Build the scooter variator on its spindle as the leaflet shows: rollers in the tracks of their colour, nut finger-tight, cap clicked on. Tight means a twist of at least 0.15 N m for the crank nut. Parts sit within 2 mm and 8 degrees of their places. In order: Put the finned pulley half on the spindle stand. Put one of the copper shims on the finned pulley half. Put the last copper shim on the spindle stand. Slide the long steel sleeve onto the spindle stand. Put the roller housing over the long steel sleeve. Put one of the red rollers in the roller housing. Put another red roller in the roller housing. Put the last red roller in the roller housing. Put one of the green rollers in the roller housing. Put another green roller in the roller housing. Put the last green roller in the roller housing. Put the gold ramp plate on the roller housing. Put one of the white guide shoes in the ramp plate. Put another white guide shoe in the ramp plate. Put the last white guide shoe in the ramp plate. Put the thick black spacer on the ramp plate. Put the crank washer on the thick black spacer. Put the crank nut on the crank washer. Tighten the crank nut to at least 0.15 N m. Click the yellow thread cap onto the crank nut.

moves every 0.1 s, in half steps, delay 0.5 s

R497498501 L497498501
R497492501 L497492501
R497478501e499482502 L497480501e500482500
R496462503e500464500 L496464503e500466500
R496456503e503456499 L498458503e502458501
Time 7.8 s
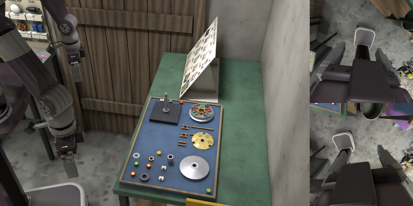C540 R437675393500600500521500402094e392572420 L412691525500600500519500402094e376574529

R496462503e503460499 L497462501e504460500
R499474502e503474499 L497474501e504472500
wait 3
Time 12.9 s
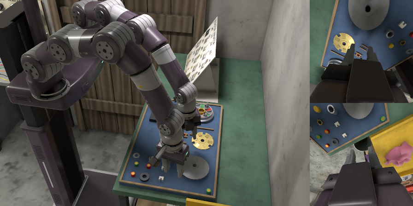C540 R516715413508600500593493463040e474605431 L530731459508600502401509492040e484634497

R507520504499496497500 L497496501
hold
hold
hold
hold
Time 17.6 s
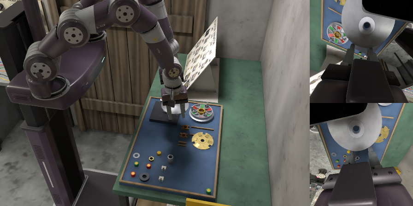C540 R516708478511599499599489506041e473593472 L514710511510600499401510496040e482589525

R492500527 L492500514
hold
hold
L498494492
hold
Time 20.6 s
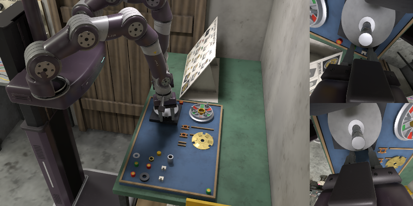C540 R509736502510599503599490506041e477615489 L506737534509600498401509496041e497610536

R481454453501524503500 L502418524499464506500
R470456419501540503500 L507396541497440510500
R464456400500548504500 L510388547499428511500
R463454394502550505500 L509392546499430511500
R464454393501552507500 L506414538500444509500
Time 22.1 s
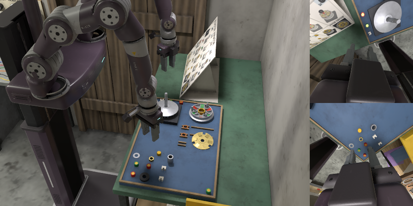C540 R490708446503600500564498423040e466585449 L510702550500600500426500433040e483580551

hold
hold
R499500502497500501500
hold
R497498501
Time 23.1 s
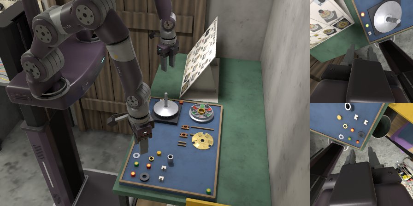C540 R484701428500600499540499408040e458580439 L510702550500600500426500433040e483580551

R498498499
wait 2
B500504500
B501516500
B502532500
B502544499
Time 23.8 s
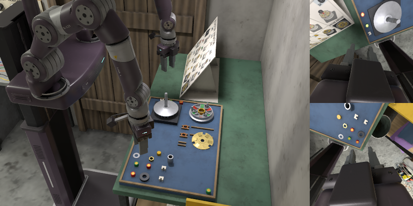C540 R484701428500600500540499408040e458580439 L510702550500600500426500433040e483580551

B503551499
L498500508 B503551500
B502544500
B501531500
B501514500
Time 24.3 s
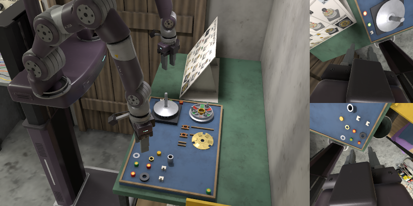C540 R485701433501600500540500408040e460580445 L511701554500600501426501433040e485580557

R493502487
hold
hold
hold
hold
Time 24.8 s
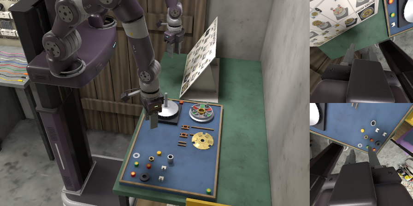C540 R492700459500600499540499408040e466580468 L518702581500600500426500433040e491580580

hold
L498498499
hold
hold
L501504482500496500494
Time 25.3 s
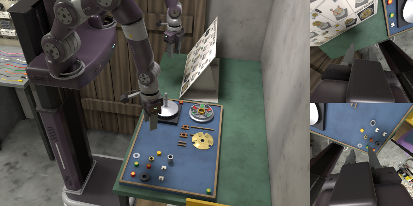C540 R492701457500600500540500408040e467580469 L518702579500600501426500433040e492580581

L503512463500492500500
L507522435500486500500
L509528411500482500500
L509532397498480499500
L509534393498478499500
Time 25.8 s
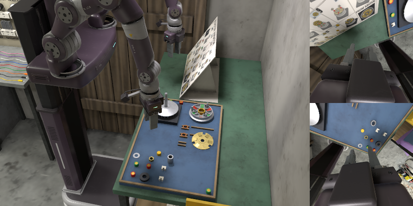C540 R492701458500600500540499408040e467580469 L518702579500600500426500433040e492580581

L510534391498478499500
L511534394498478499500
L511534394498478499500
L512534392497478498500
L510534391497478498500
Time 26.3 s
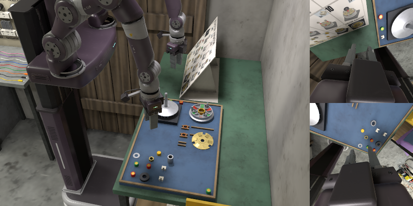C540 R492701458500600499540499408040e467580469 L521708561500600501435501424034e495586567

L512534392498478499500
L511534394497478501500
L511534394496478500500
L511534398497478498500
L510532407498480499500
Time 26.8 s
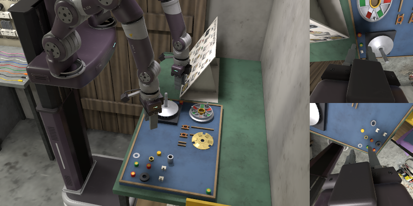C540 R492701458500600499540499408040e466580469 L524718532500600502453501412034e496599547

L506532439498488499500
L502532471497494498500
L501520494
hold
hold
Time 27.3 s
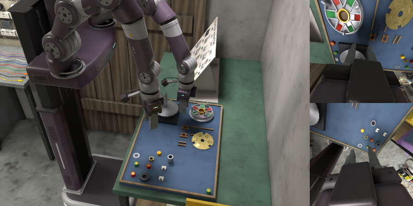C540 R492701458500600499540499408040e466580469 L527728503500600501472501404034e493617532

hold
L497498501
hold
L498506503
L500524504
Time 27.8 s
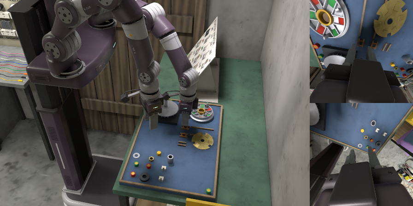C540 R492701458500600500540499408040e466580469 L528735494500600501478501402034e492627528

L500532504
L500530504
L500524504
L498520503
L499512502
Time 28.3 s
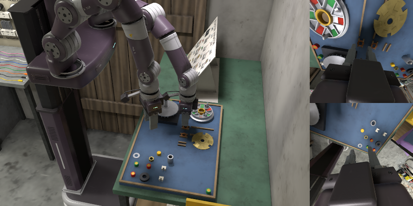C540 R492701458500600500540499408040e466580469 L528736494500600500478500402034e492627528

hold
L499500502500500500484
hold
hold
hold
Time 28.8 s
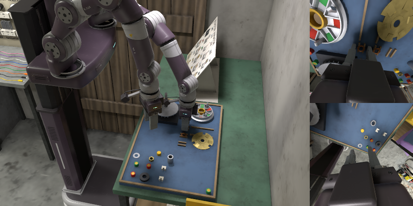C540 R492701458500600500540499408040e466580469 L528744495500600501478501402034e493635528

L496486503
L496464503500500500492
L498440503
L497420505
L489410512
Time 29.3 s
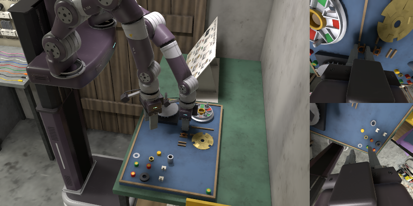C540 R492701458500600500540499408040e466580469 L528744495500600501478501402023e493636528

L477410524
L460420542
L441432565
L427446581
L424456583
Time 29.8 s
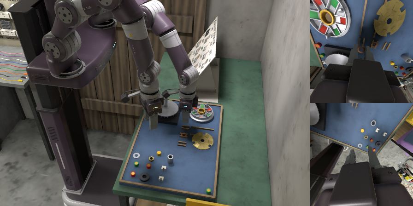C540 R492701458500600500540500408040e466580469 L527728496501600500478500402023e492619529

L437476568
L460500544
L479512521
hold
hold
